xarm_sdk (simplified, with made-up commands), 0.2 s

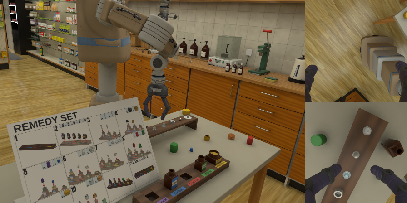R 229 -339 131, 0 -1 -100, -84 54 -1, 48, tips 0 -33 146, 0 32 147. L 341 322 419, 0 0 -100, 0 -100 0, 126, tips 0 75 146, 0 -74 147. Base. Camera 65 -1340 547, 14 93 -33, 99 -12 6
right.set_servo_cartesian([229.1, -338.8, 131.5, -179.6, -0.3, -122.6])
right.set_gripper_position(325)
right.move_thumb(0.0, -32.8, 146.1)
right.move_index(0.0, 32.1, 146.7)
left.set_servo_cartesian([341.4, 322.4, 419.0, -180.0, 0.0, 0.1])
left.set_gripper_position(850)
left.move_thumb(0.0, 74.5, 146.0)
left.move_index(0.0, -74.1, 146.5)
base.move(0.0, 0.0, 0.0)

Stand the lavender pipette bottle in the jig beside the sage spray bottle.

right.set_servo_cartesian([230.4, -338.8, 131.2, -179.6, -0.3, -122.6])
right.set_gripper_position(327)
right.move_thumb(0.0, -32.8, 146.0)
right.move_index(0.0, 32.9, 146.6)
left.set_servo_cartesian([342.6, 322.0, 418.4, -180.0, 0.0, 0.1])
base.move(-53.5, 6.9, -3.7)
